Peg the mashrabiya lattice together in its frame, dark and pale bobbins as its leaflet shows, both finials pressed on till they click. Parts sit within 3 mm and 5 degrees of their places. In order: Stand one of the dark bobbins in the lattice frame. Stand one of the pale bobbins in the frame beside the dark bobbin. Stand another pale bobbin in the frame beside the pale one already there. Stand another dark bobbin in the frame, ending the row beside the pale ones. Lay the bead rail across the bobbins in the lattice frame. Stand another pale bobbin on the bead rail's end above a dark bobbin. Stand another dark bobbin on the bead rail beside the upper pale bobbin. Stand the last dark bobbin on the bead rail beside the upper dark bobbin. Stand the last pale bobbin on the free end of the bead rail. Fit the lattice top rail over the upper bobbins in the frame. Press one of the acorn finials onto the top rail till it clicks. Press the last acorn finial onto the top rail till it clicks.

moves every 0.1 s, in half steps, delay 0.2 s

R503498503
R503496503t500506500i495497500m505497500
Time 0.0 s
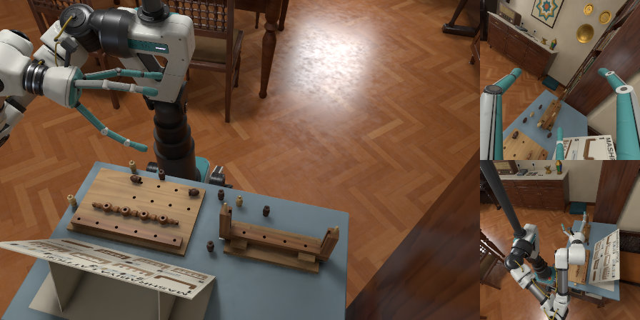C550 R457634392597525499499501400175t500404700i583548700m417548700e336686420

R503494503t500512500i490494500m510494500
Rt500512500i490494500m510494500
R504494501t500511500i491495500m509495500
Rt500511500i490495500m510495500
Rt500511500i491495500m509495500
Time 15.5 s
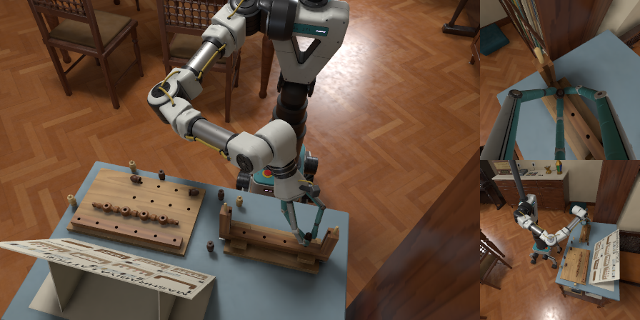C550 R551716362537585462408527471016t500486699i512507699m488507699e457676444

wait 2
R501502501
R504506501499500501500
R504512501499500504500
R504514501497498506500
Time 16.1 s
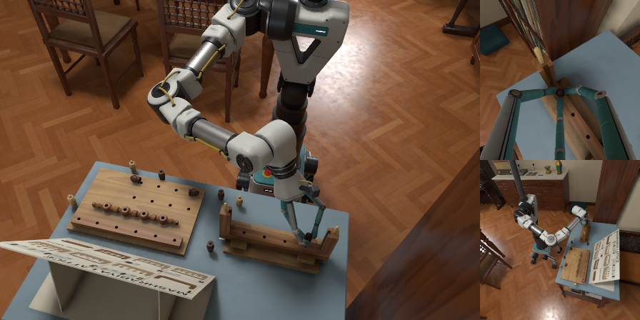C550 R551716362537585461408527470016t500485699i512507699m488507699e457676444

R503518500
R503518500
R501518501
R503514503
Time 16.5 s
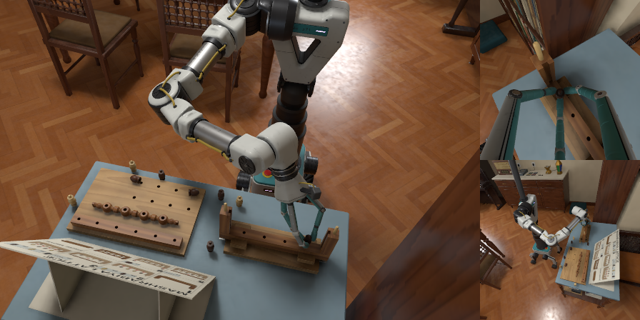C550 R551719361535585461408524469016t500485699i512507699m488507699e457677444

hold
hold
hold
Rt500507498i489494496m510494496
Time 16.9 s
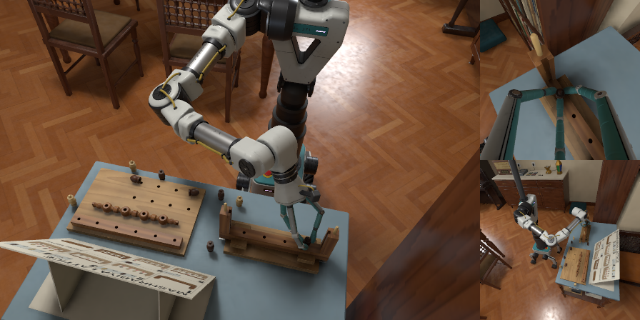C550 R551721361535585461408524469016t500485699i512507699m488507699e457678444

R501498501t500502500i496498499m503498499
Rt500499500i501500500m499500500
Rt500499500i501501500m499501500
R501496501t500498500i501501500m499501500
R500494503t500498500i502501500m498501500
R499490504t500496500i503502500m497502500
R496482510t500498500i504502500m496502500
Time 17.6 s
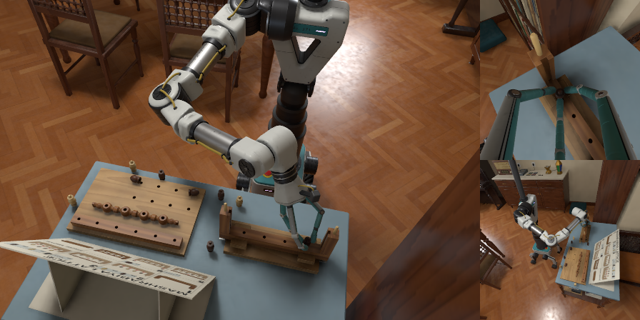C550 R551721361535585461408524469020t500483699i514508700m486508699e457678444

R488470519500502500500t500498500
R475458532499504499500t500498500i502501500m497501500
R459448549499506499500
R442444567497510497500i501501500m499501500
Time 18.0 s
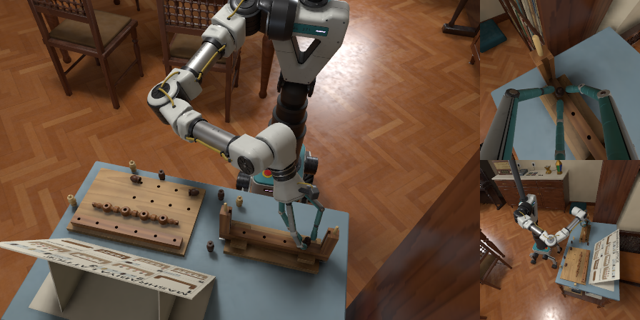C550 R550719363535585461408524470028t500480699i518510700m482510699e456677445

R426450581496512496500
R415462593496512496500
R406478599496512496500
R404488601496514496500
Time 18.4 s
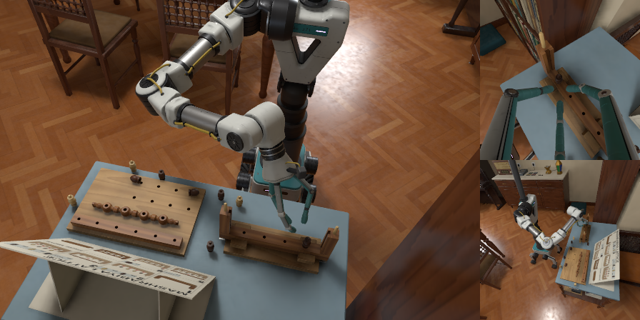C550 R541711372534583457407525474032t500478699i519511700m481511699e446674452

R404500601497514494500
R404510601497514494500
R405522597497514494500e418480653
R408534591497514494500
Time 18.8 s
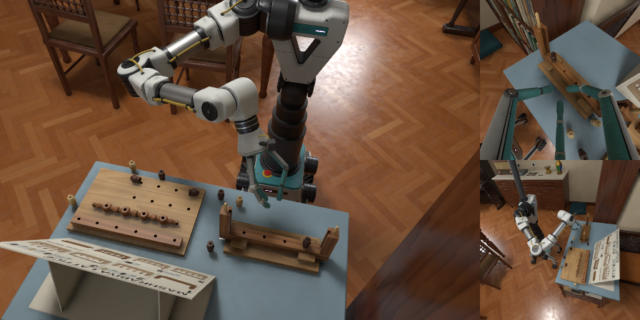C550 R523708389533581451406528481032t500478699i519511700m481511699e426673475

R418548574497512494500
R435558557498510496500
R457558531498508496500
R476550513499506499500
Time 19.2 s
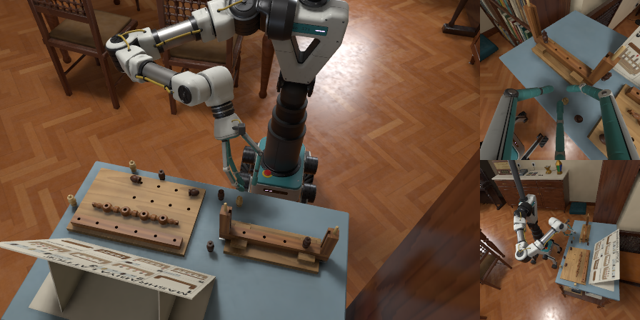C550 R509713402532579447405530487032t500478699i519511700m481511699e418670494

R492534503
R500520500500502500500
hold
hold
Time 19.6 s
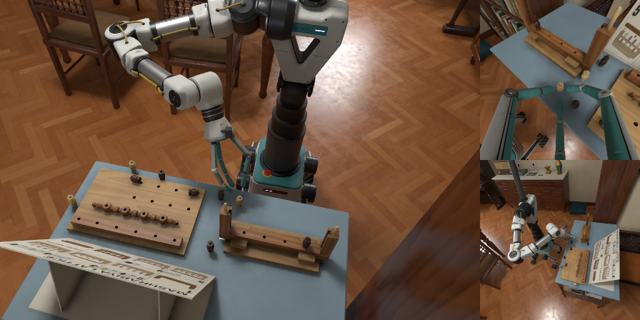C550 R503722405531578445406532491032t500478699i519511700m481511699e415670504

hold
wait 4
R507506496
R510514490
R514526483
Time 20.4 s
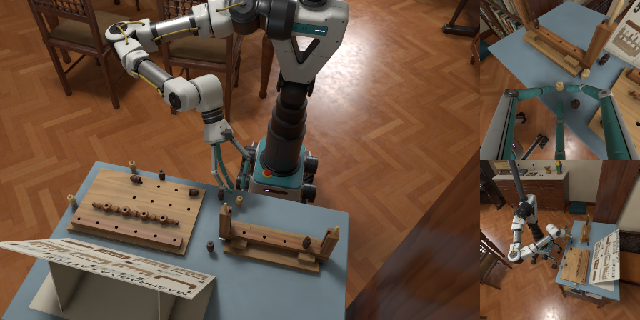C550 R503723405531578445406532491032t500478699i519511700m481511699e415670504

R516532477
R516532477
R516526480
R511518486
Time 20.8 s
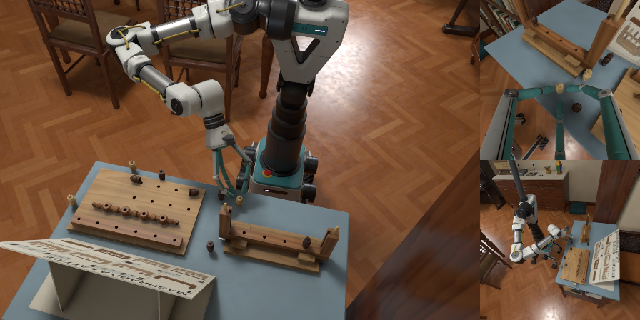C550 R505727402531578445406532491032t500478699i519511700m481511699e416673501

R510512493
hold
hold
hold
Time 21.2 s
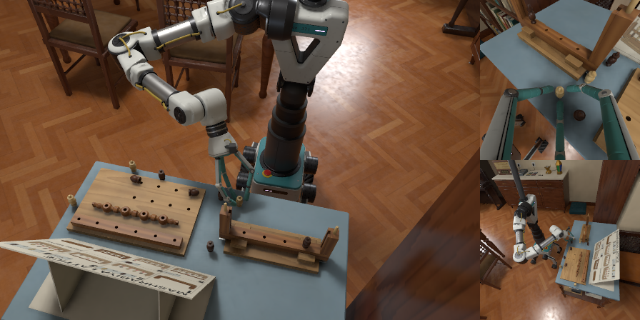C550 R506731399531578445406532491032t500478699i519511700m481511699e418676498

Rt500502500i497498500m502499500
Rt500504500i495497500m504497500
Rt500504500
Rt500504500i495497499m504498500
Rt500504500i495497500m504498500
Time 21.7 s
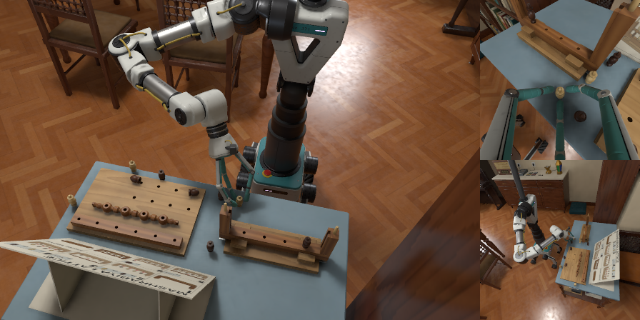C550 R507731399531578445406532491027t500480699i517510700m482510699e418676498

Rt500504500i495497500m504498500
Rt500501500i499499500m502499500
Rt500504498i493496496m507496497
Rt500508497i488493494m512493495
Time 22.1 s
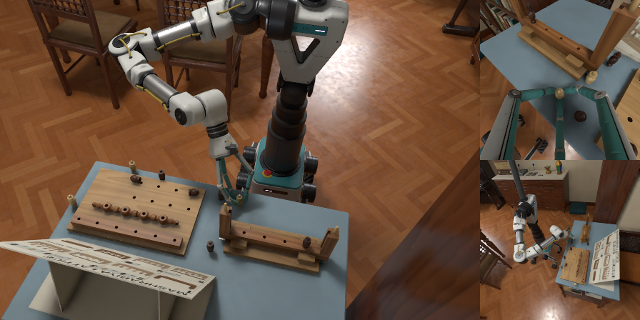C550 R507731399531578445406532491019t500484700i513507700m486508700e418676498

Rt500511496i486492494m514492494
Rt500510497i487493495
hold
hold
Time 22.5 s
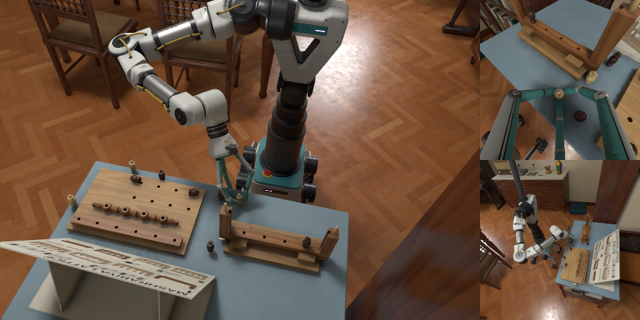C550 R507731399531578445406532491016t500485699i512507699m487507699e418676498

R501494501i488492495
R503490500
R503478500
R504464498500502500500
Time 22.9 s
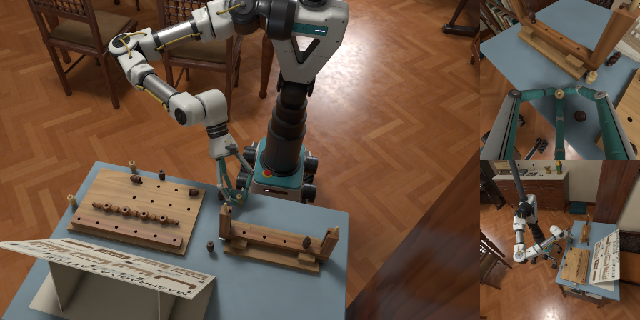C550 R507731399531578445406532491016t500485699i512507699m487507699e418676498

R511444491503508500500
R522426482506514500500
R537414467508520500500e526490414
R551412452511526500500e544490384
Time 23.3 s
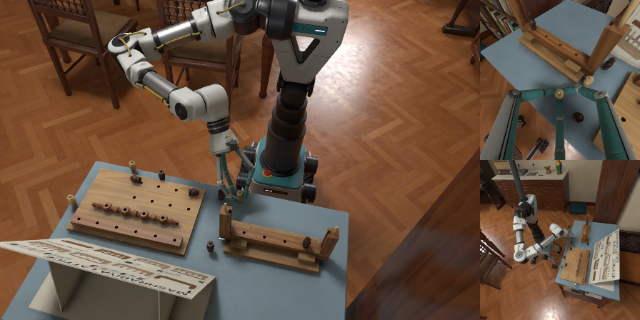C550 R508724398530578445405532495016t500485699i512507699m487507699e419675494

R565420435513530501500
R576432423513532501500
R584448417511534500500
R586462413510534501500
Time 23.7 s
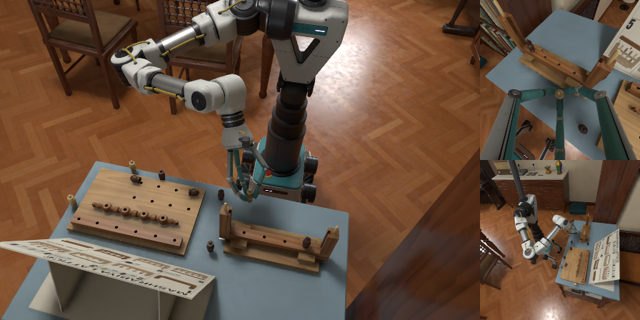C550 R515712390523581447406532509016t500485699i512507699m487507699e425674479

R588482413508534500500
R586500413507534501500
R576522423507532501500
R562538438504528501500
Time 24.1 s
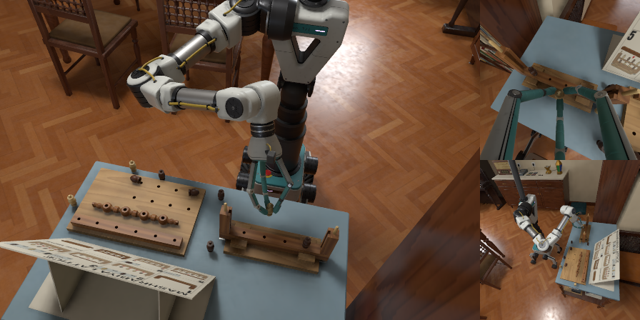C550 R528707375513585449410531529016t500485699i512507699m487507699e442672455

R543542458503522500500
R526540475500516500500
R514528488
R508516497500504500500
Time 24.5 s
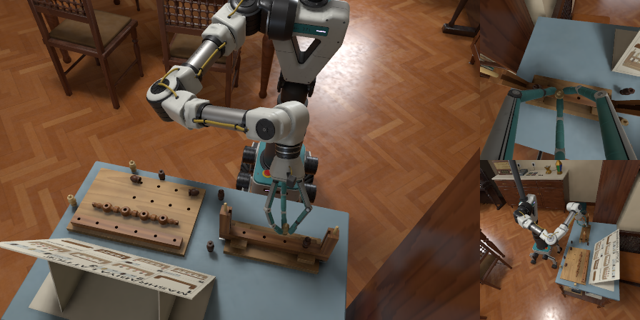C550 R537714365504587450415530544016t500485699i512507699m487507699e458674442

hold
hold
hold
hold
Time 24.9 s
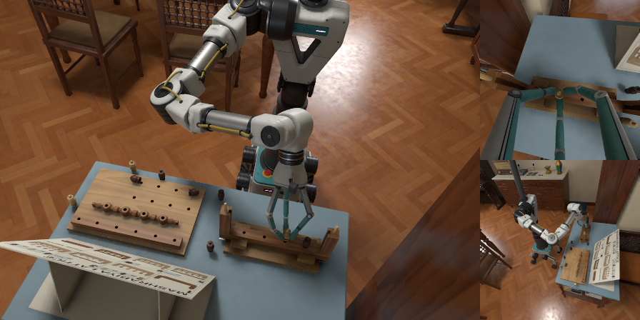C550 R538717364504587450416530546016t500485699i512507699m487507699e459675442

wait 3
R501502501
R501504501
R501510501
R501512501501500501500
R501516501
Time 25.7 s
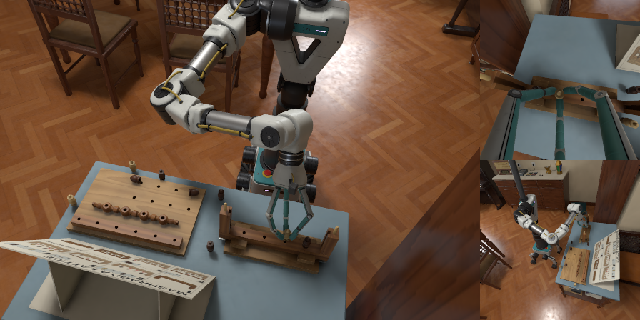C550 R537717364504587450416530546016t500485699i512507699m487507699e459675442

R503518503
R503516503
R503512503
R501506501
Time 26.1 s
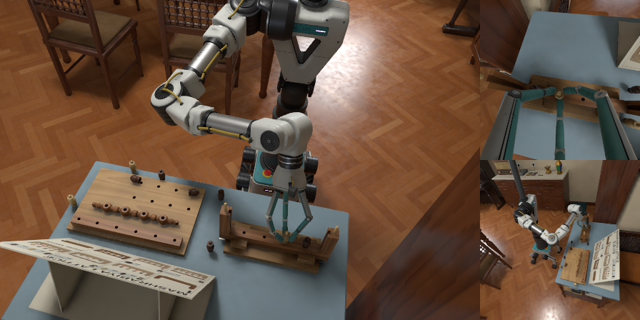C550 R537720364503587451416529546016t500485699i512507699m487507699e459676442

hold
R501500501
hold
hold
Rt500505499i494496498m507497498
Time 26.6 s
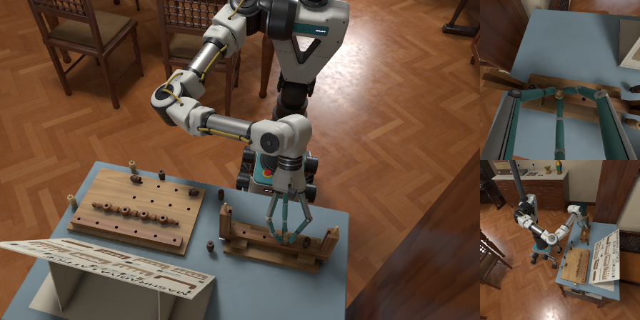C550 R537721364503587451416529546016t500485699i512506699m487507699e459677443

R501498501t500501500i500500501m500500501
Rt500499500i501501500m499501500
Rt500499500i501501500m498501500
R503496503t500498499i501501499m498501499
R503494503t500497500i502501500m498501500
R503490506t500497500i503502500m497502500
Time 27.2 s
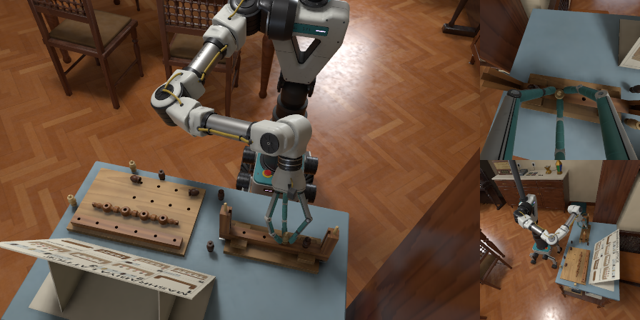C550 R537722364503587451416529546020t500483699i514507699m486508699e459677443

R502484510i504502500
R498472520499502501500t500498500i503502500
R492458531499504501500t500498500i503502500m498501500
R481446549496506502500
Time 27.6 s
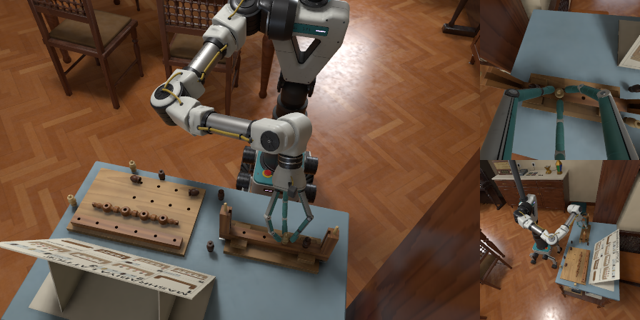C550 R537720365503587451416529546027t500480699i517509699m483510699e459677443

R465442563494510503500
R444448576492512506500
R426462584492516506500
R412482584490516507500
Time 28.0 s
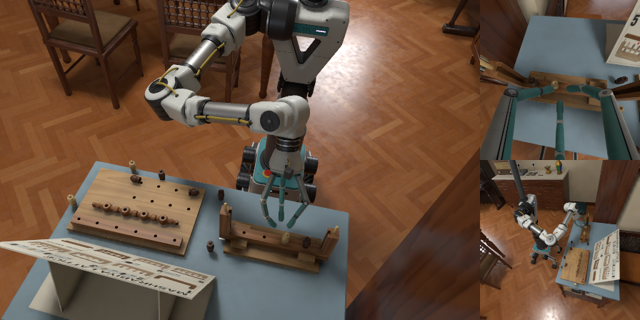C550 R532711374500585448418529549031t500478699i519511699m481511699e453672445

R400502579489518506500
R396522569489516506500
R395538555489516506500
R405554536489516506500
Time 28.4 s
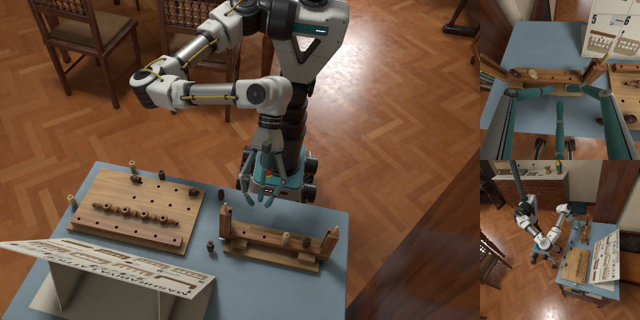C550 R518709385493582443421530554031t500478699i519511699m481511699e443671453

R420560518490514504500
R442558500493512504500
R463548492494508503500
R481530491
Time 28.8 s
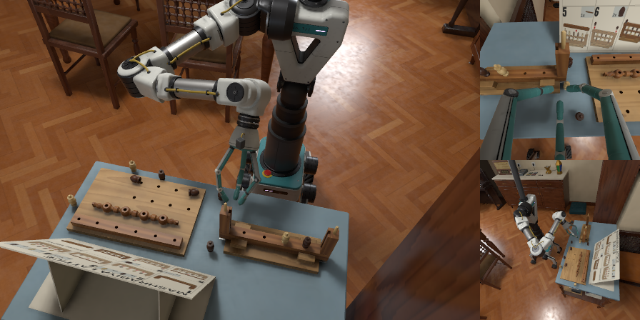C550 R502718391486578439425532558031t500478699i519511699m481511699e432674467

R493516493
hold
R501502499
hold
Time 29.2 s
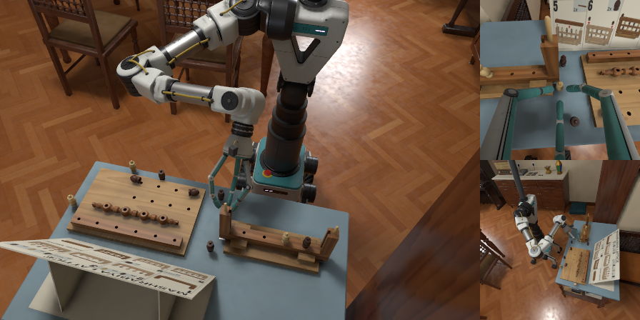C550 R498723389483577438427532560031t500478699i519511699m481511699e430677471

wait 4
R501504496
R498514490
R497524480
R495530476
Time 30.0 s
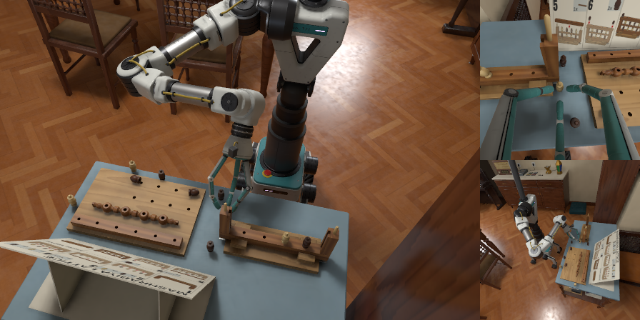C550 R498724389483577438427532560031t500478699i519511699m481511699e430677471

R494530475
R497526477
R497518483
R500512492
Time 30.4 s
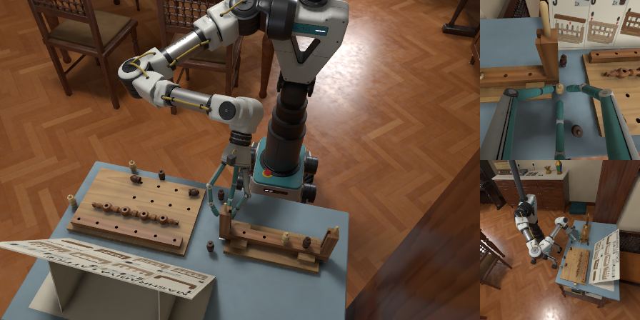C550 R497728385483577438427532560031t500478699i519511699m481511699e431679471

R501504496
hold
hold
R501498501t500501500i498499500m502499500
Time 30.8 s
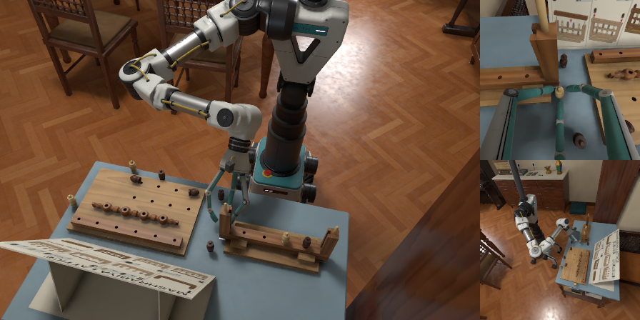C550 R496731383483577438427532560031t500478699i519511699m481511699e431680471

R501498501t500503500i496498500m504498500
hold
Rt500503501i496498501m504498501
Rt500503501i497498501m503498501
Rt500504500i496498500m504498500
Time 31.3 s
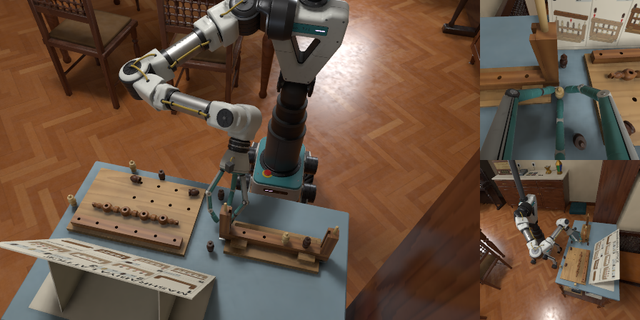C550 R496731382483577438427532560024t500481699i516509699m484509699e431680471

Rt500505500i495497500m505497500
Rt500502500i496498499m503498499
Rt500506498i491495497m508495497
Rt500510496i486492494m513493494
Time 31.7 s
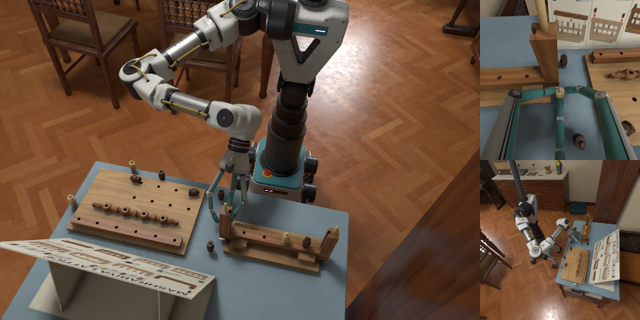C550 R496731382483577438427532560019t500484700i514508701m487508701e431680471

Rt500512496i485490494m515492494
hold
Ri486490494
hold
Rm514493495
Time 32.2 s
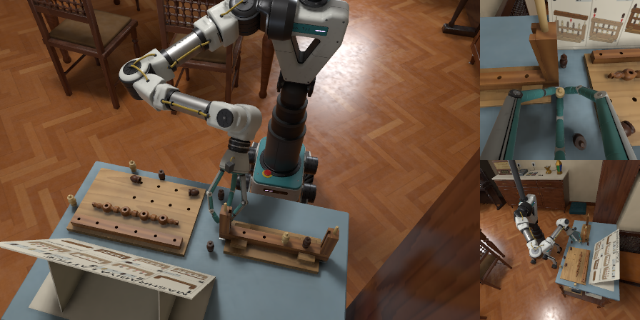C550 R496731382483577438427532560016t500485699i513508700m488506699e431680471

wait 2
R501494501
R501490501
R503480503501500501500
R507466507
R516448512503496500500
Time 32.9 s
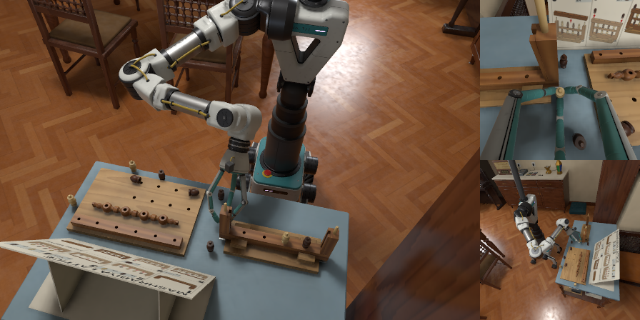C550 R496731382483577438427532560016t500485699i513508700m489507699e431680471

R526432519503494500500
R543420519506490500500
R564418514508488500500i486489494m513494495
R582424495510488498500
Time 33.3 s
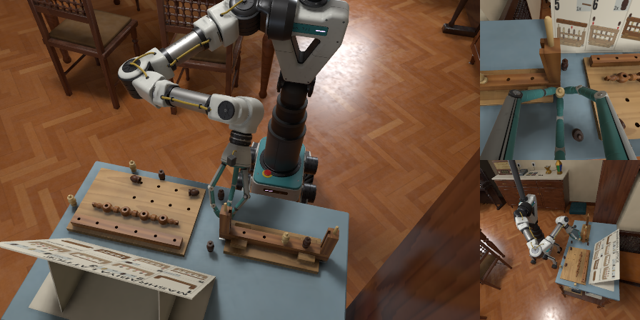C550 R498724384484577439426531559016t500485699i513508700m489507699e431677470

R593438475510486498500
R592458452510486498500
R586478436508486500500
R570502429507486498500
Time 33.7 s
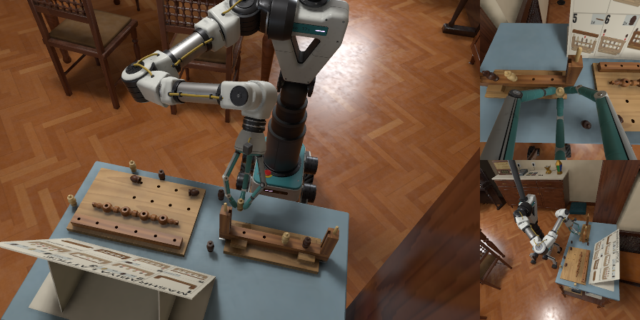C550 R509712384489580442422529555016t500485699i513508700m489507699e438673460

R553520429507486498500
R533528443504490498500
R517528459501492499500
R508520477
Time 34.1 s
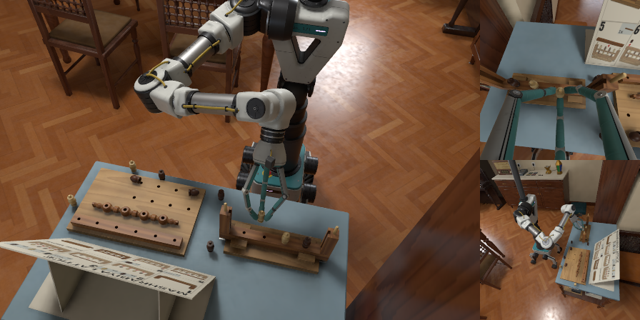C550 R522711373494584445418527551016t500485699i513507700m489507699e448672449

R503512491
hold
hold
hold
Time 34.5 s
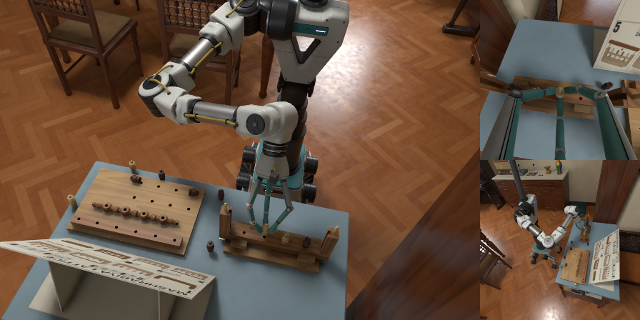C550 R524715368496584446417527548016t500485699i513507700m489507699e450674448

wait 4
R503502503499500501500
R503506503496500502500
R504512504494500500500
R504516504493500502500
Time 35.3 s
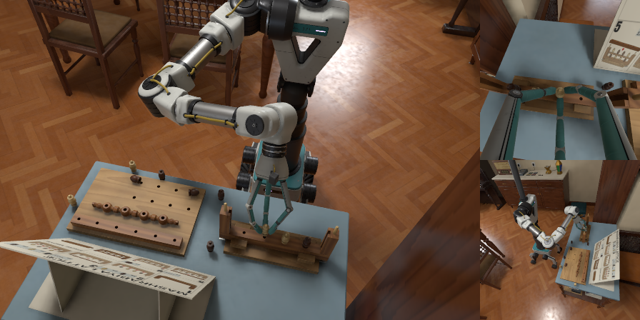C550 R524716368496584446416527548016t500485699i513507700m489507699e450674448

R504520504494500500500
R504520501
R503518500
R501514501
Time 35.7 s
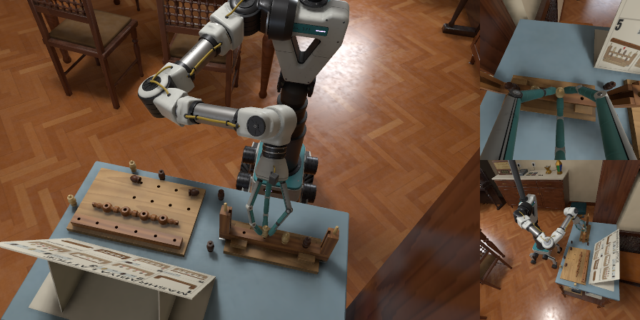C550 R524719368496582443416528547016t500485699i513507700m489507699e450676449

hold
hold
hold
hold
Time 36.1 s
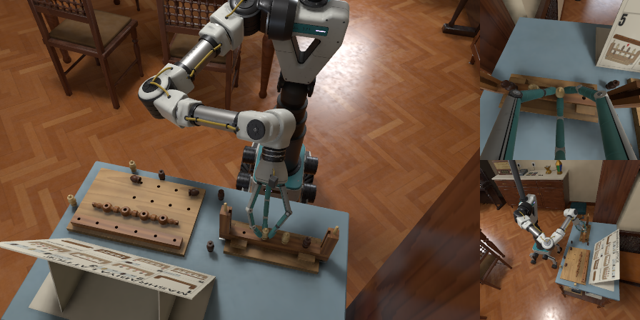C550 R524721368496582443416529547016t500485699i513507700m489507699e449678450

R503498503t500508497i489492495m509496497
Rt500503499i496497498m503499499
Rt500499500i501500500m499500500
Rt500499500i501501500m499501500
R503496503t500498500i501501500m498501500
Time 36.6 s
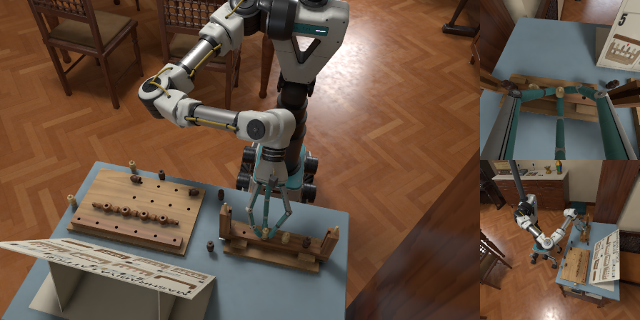C550 R524721368496582443416529547018t500484699i515508700m489507699e449678450

R503494503t500498500i501501500m498501500
R503490506t500495500i504503500m494503500
R502484510t500496500
R498472523t500498500i502501499
R492462537t500499500i501501499m498501500
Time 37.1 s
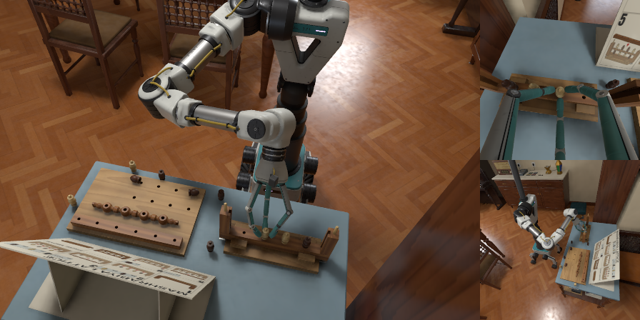C550 R524721368496582443416529547024t500481699i517509700m486509699e449677450

R477452556
R461450573499500501500
R441454585497498500500m499500500
R423460592e417472584
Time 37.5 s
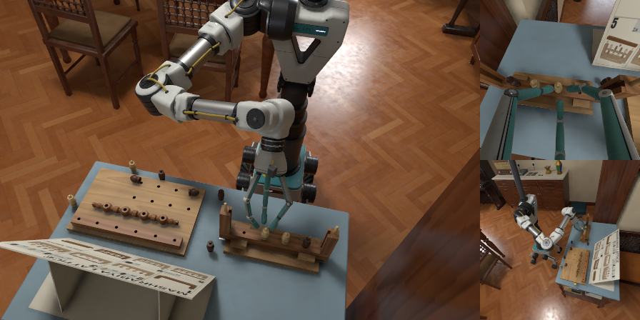C550 R523716373496582442416529547031t500478699i519511699m481511699e447675451

R410472594e406472604
R403480596499498501500
R399490594499498501500
R396494592
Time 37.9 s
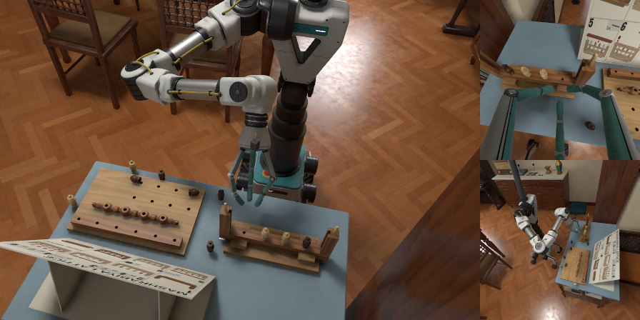C550 R511709387497581441416530545032t500478699i520512699m481511699e434671463

R396498589499498501500
R395500588
R393506586497498500500
R392508585
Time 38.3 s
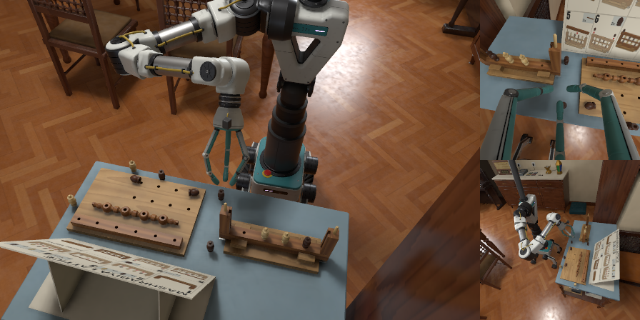C550 R494708402497580440415530544032t500478699i520512699m481511699e420667487

R392512582497498500500
R390516578
R389522574499498501500
R390528566497498500500e535406672
